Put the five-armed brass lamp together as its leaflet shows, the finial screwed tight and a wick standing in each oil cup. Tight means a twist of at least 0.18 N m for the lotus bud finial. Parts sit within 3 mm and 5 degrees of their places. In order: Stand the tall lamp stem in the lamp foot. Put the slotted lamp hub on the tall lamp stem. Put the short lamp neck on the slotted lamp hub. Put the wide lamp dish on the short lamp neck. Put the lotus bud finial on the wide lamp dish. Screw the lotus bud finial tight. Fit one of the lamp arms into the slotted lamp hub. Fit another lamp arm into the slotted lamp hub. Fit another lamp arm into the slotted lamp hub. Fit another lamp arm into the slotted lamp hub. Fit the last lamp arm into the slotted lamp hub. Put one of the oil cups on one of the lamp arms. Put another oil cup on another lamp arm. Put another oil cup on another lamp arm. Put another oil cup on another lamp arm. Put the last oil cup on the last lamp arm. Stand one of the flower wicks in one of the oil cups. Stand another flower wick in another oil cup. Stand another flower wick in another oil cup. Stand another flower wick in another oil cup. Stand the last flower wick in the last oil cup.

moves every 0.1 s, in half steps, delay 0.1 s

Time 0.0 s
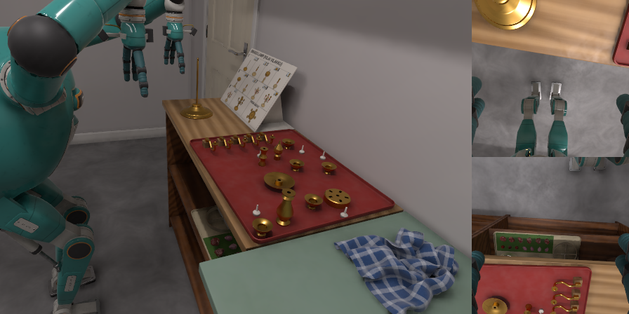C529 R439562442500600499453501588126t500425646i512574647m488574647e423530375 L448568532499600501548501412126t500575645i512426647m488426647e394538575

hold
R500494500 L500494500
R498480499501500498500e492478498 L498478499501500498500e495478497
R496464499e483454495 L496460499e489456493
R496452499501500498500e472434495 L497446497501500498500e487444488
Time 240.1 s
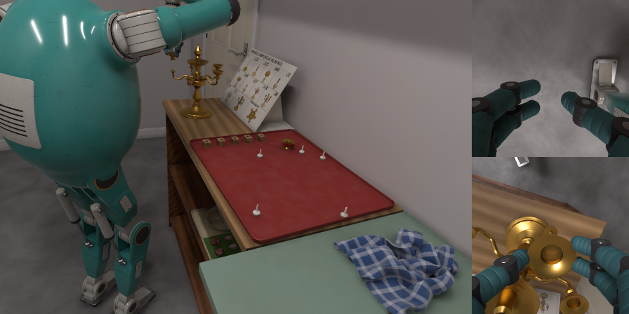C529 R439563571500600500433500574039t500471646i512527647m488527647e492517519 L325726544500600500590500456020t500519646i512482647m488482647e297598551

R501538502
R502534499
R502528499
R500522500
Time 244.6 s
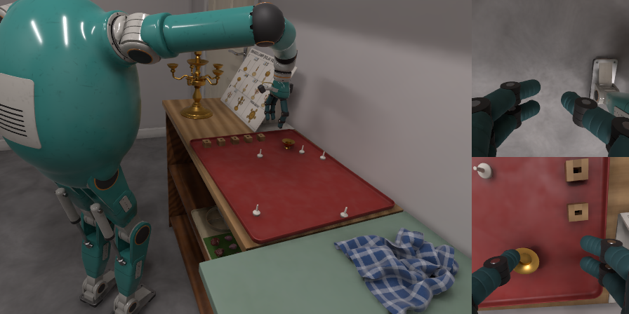C529 R546605502500600499465501594059t500461646i512537647m488537647e517520438 L325726544500600500590500456020t500519646i512482647m488482647e297598551

R550518480501504497500
R524512489
hold
hold
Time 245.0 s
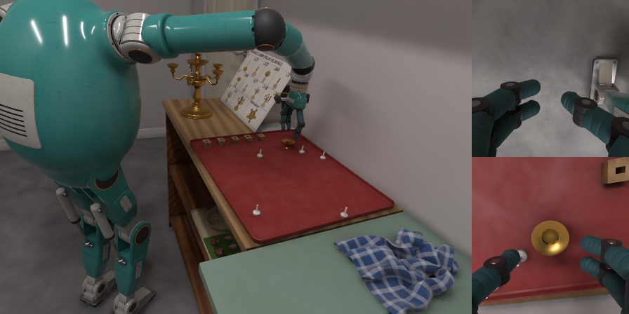C529 R558610497500600500468500595059t500461646i512537647m488537647e518522440 L325726544500600500590500456020t500519646i512482647m488482647e297598551

hold
hold
hold
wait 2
R496510500
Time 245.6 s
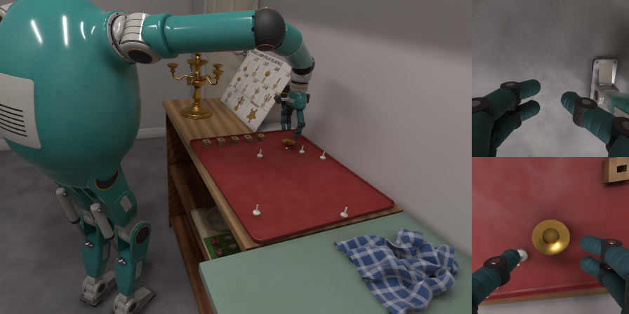C529 R557610497501600500468500595059t500461646i512537647m488537647e518522440 L325726544500600500590500456020t500519646i512482647m488482647e297598551

R493522499
R495532498
R499536498
R500534500
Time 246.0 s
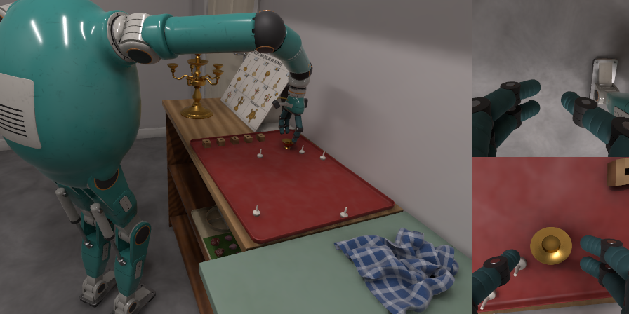C529 R557615497501600500468500595059t500461646i512537647m488537647e518523440 L325726544500600500590500456020t500519646i512482647m488482647e297598551

R500526500
R500514500
hold
hold
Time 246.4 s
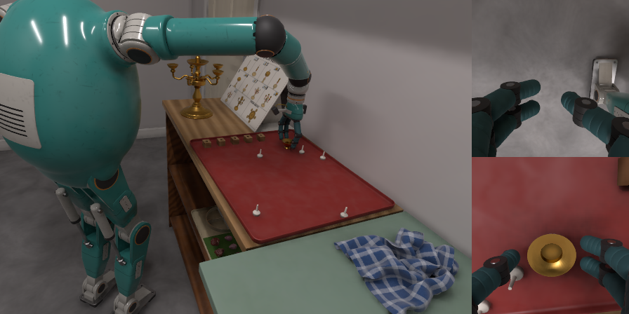C529 R557619497501600500468500595059t500461646i512537647m488537647e519526441 L325726544500600500590500456020t500519646i512482647m488482647e297598551

Rt500504500i500495500m500496500
Rt500512500i500488500m500488500
Rt500512500i500487500m500488500
Rt500512500i500493500m500488500
Rt500503499i500498499m500498499
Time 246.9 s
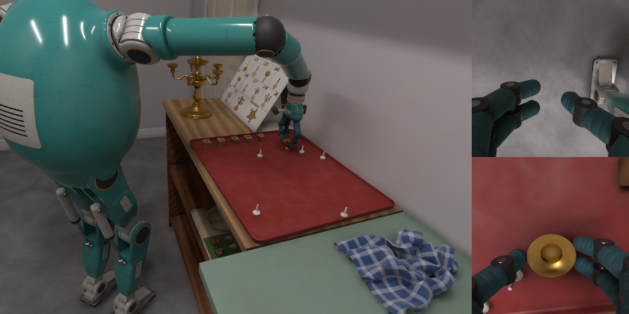C529 R556620497501600500468500595042t500470646i512528647m488529647e519526441 L325726544500600500590500456020t500519646i512482647m488482647e297598551

Rt500506498i500496498m500496498
R500498500i500495498
R501486502t500508498i500494499m500493499
R501472502
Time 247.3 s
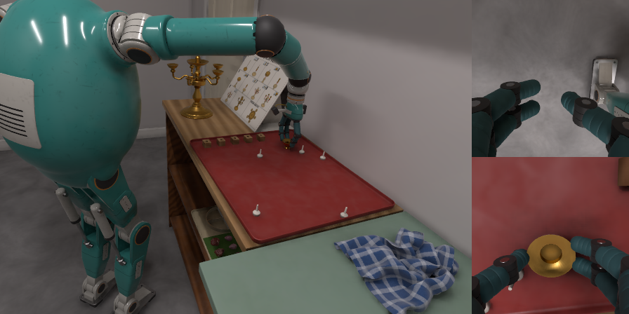C529 R557619497501600500468500595040t500471646i512527646m488529646e519526441 L325726544500600500590500456020t500519646i512482647m488482647e297598551

R498468501
R500470500
R500482500
hold
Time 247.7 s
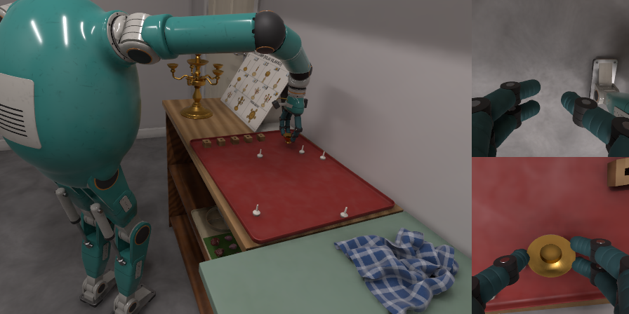C529 R557613497501600500468500595040t500471646i512527647m488528647e518523440 L325726544500600500590500456020t500519646i512482647m488482647e297598551

R500500500
hold
R498498501
R482490508500498500500
R461480520500494500500
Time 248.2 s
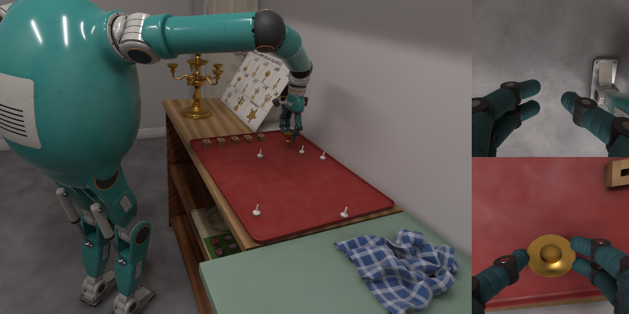C529 R556612497501600500468500595040t500471646i512527647m488528647e518523440 L325726544500600500590500456020t500519646i512482647m488482647e297598551

R434466534500492500500
R411456546500490500500
R400452551500488500500
R398450552498486501500
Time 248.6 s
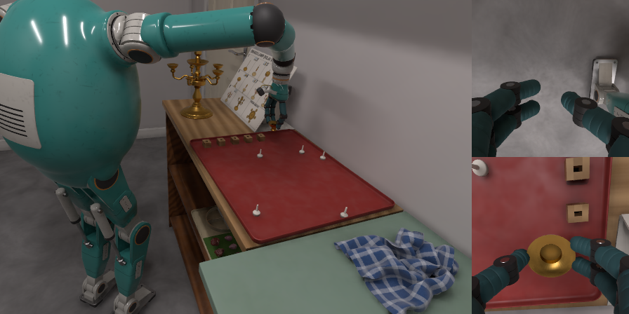C529 R540604505501600500462500592040t500471646i512527647m488528647e517520438 L325726544500600500590500456020t500519646i512482647m488482647e297598551

R398448552499486503500
R397450554501486502500
R396450552501486502500e508500538
R398450552500488500500e509500551
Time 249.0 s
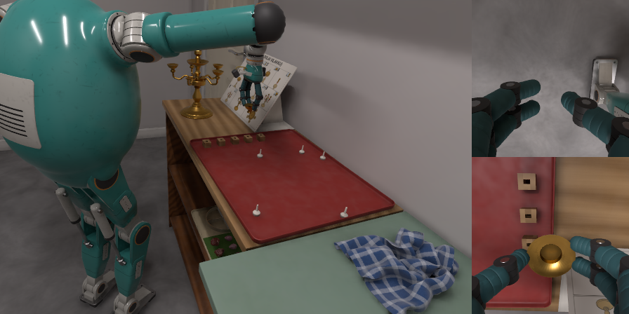C529 R517593517502600500452500588040t500471646i512527647m488528647e518519442 L325726544500600500590500456020t500519646i512482647m488482647e297598551

R398450552500488500500e510504561
R396450553499486503500e508506573
R398448552499486503500
R399450554501486502500
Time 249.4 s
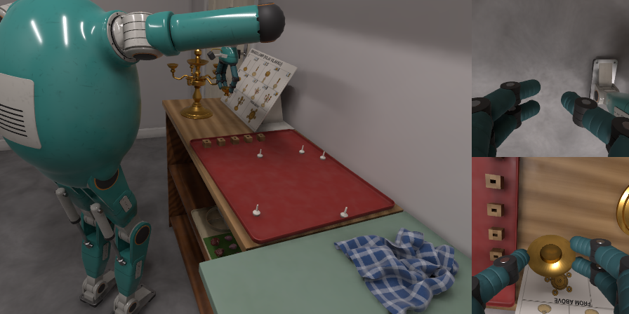C529 R494581528502600500444501583040t500471646i512527647m488528647e520519455 L325726544500600500590500456020t500519646i512482647m488482647e297598551

R397452554500486500500
R398450552500488500500
R400450551501488502500
R407454546501488502500e466480596
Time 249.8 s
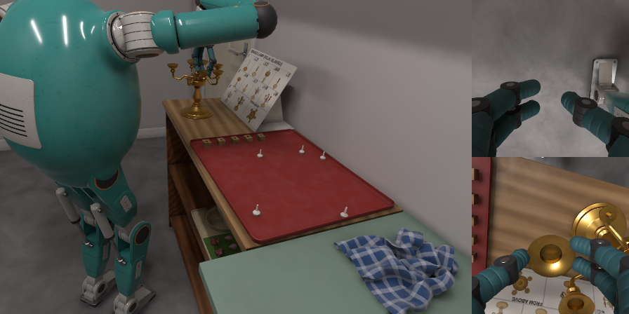C529 R472570540502600501436501576040t500471646i512527647m488528647e518520478 L325726544500600500590500456020t500519646i512482647m488482647e297598551

R428464536500490500500e469478573
R453476523500494500500
R478488510
R495496502
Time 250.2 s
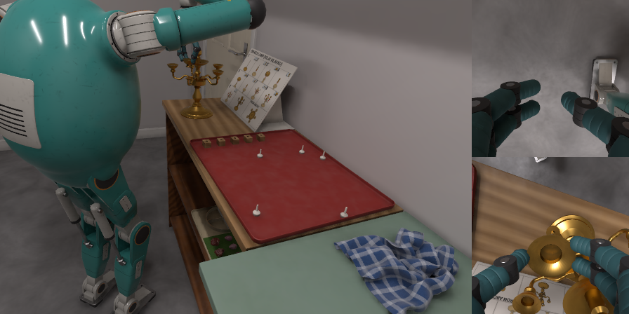C529 R458563547503600501431501572040t500471646i512527647m488528647e511516495 L325726544500600500590500456020t500519646i512482647m488482647e297598551

hold
hold
R502516504
R503532503
R503538503498500501500
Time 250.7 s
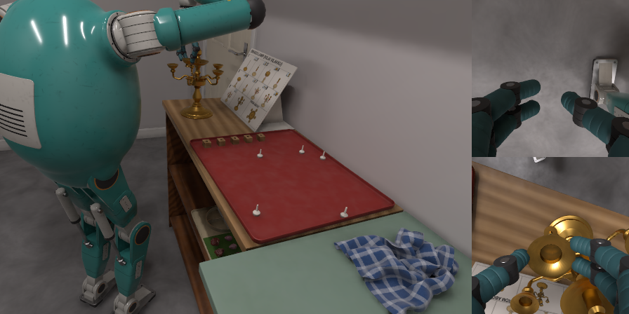C529 R458564547502600501431500572040t500471646i512527647m488528647e511516495 L325726544500600500590500456020t500519646i512482647m488482647e297598551

R502534504
R501528502
R500522500
R502518499
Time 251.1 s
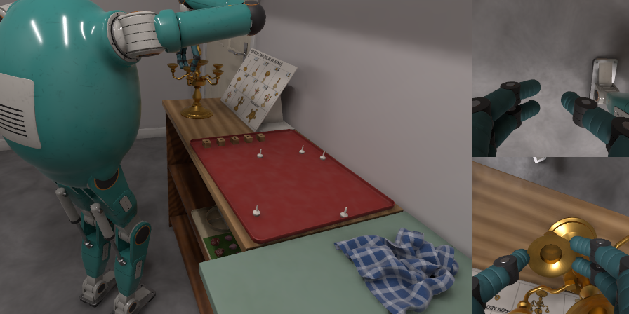C529 R458572548502600500431501572040t500471646i512527647m488528647e511520496 L325726544500600500590500456020t500519646i512482647m488482647e297598551

R500514500
hold
hold
hold
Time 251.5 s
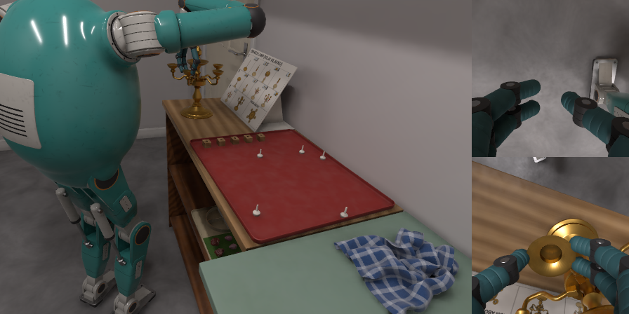C529 R458574548502600501431501572039t500471646i512526647m488528647e512522496 L325726544500600500590500456020t500519646i512482647m488482647e297598551

Rt500504499i500498499m500497499
Rt500501500i500499500m500499500
Rt500499500i500502500m500502500
Rt500497500i500503500m500503500
Rt500496500i500504500m500504500
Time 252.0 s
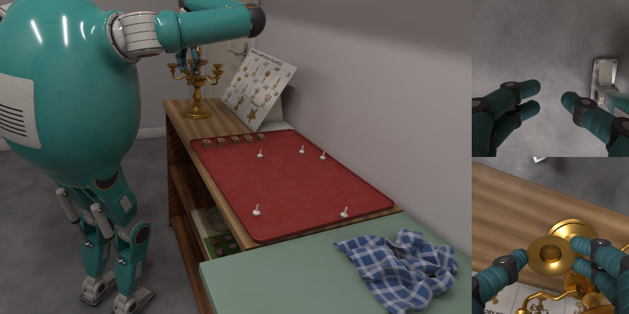C529 R458575548502600501431501572041t500470646i512527647m488529647e512522496 L325726544500600500590500456020t500519646i512482647m488482647e297598551

Rt500493500i500508500m500507500
Rt500495500m500505500
hold
hold
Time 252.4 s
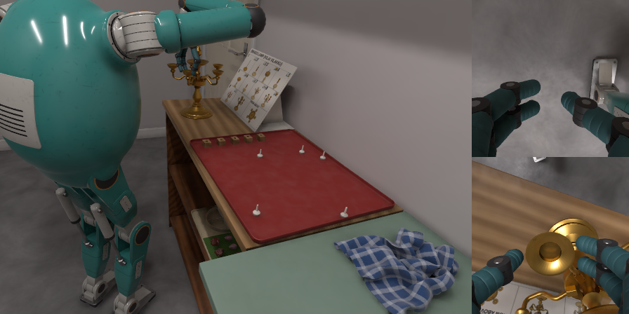C529 R458575548502600501431501572054t500464646i512534647m488535647e512522496 L325726544500600500590500456020t500519646i512482647m488482647e297598551

hold
R502488499
R501466497
R515458494500498500500t500501500i500499500m500499500
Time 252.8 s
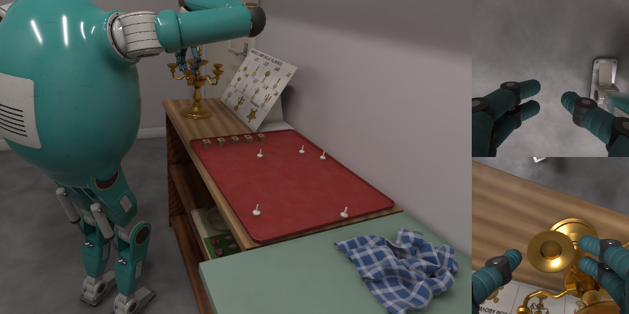C529 R459573548502600501431501572056t500463646i512536647m488536647e512521496 L325726544500600500590500456020t500519646i512482647m488482647e297598551

R540464487501496497500
R570482475501496497500t500502500i500498500m500498500
R598500463502496499500t500506499i500496499m500495499
R611518453503494497500t500502500i500499500m500499500e530498390
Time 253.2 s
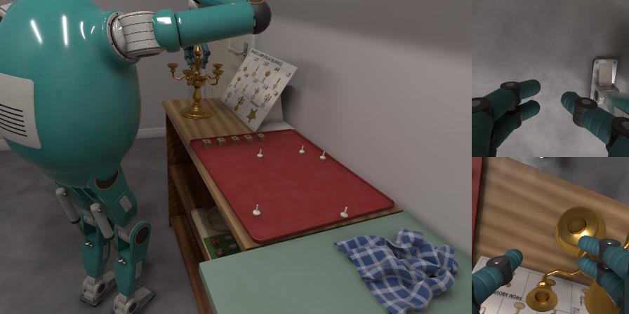C529 R470566544503600501429501571053t500464646i512535647m488535647e515518488 L325726544500600500590500456020t500519646i512482647m488482647e297598551

R610530447503494497500t500505499i500496499m500496499
R605538445503494497500t500501500i500499500m500499500
R603540446503494497500t500504500i500497500m500497500
R602540444503494497500t500502501m500497501
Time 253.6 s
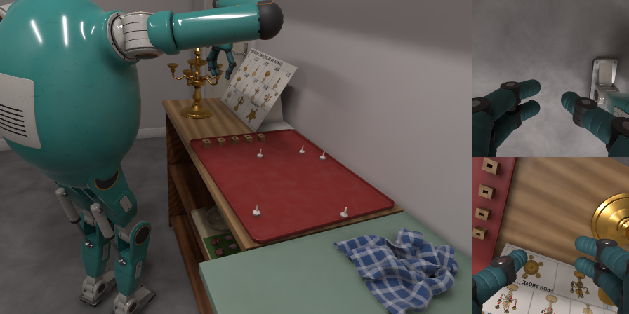C529 R494574532504600504426500567046t500469645i512532646m488531646e520518463 L325726544500600500590500456020t500519646i512482647m488482647e297598551

R604542443503494497500t500502500m500498500
R604542443503494497500t500506499i500495500m500495499
R604542443503494497500t500501500i500500501m500499500
R605542445502494495500t500504500i500498500m500497500
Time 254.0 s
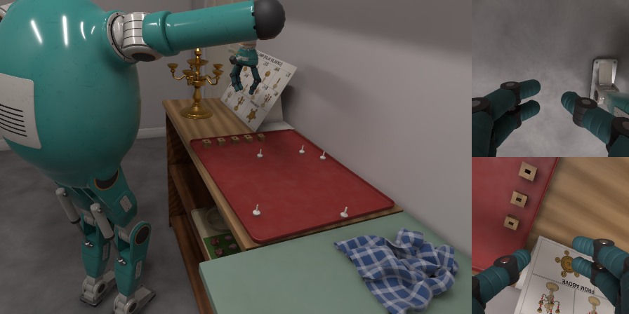C529 R517583520505600506423500564038t500473645i512528646m488528646e518516443 L325726544500600500590500456020t500519646i512482647m488482647e297598551

R605542445502494495500t500500501i500497500
R604542443503494497500t500502500i500498500m500499500
R604540443503494497500t500505498i500495499m500496499
R604542443503494497500t500501500i500499500m500499500
